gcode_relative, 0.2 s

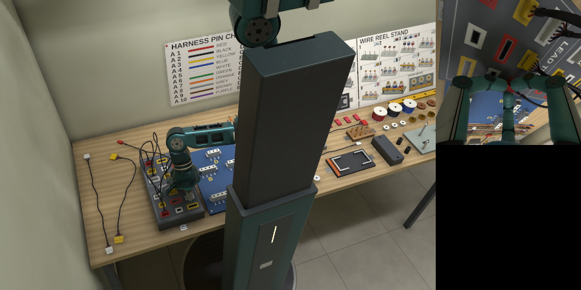R 114 182 834, 22 -8 -97, 97 -7 23, 12, tips 0 -11 136, 12 7 136, -16 9 139. Base. Camera -630 386 1924, 61 -26 -75, -38 -93 2

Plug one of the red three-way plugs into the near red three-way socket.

G91 G1 X0.0 Y0.0 Z0.0 A0.0 B0.0 C0.0 S9.1
